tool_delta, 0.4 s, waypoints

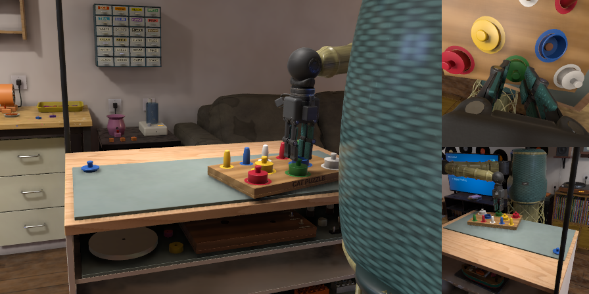R 214 281 1111, 0 100 0, 91 0 42, 32. Camera 380, 1 24 97, 100 -2 0

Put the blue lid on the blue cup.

R583369480500500500500
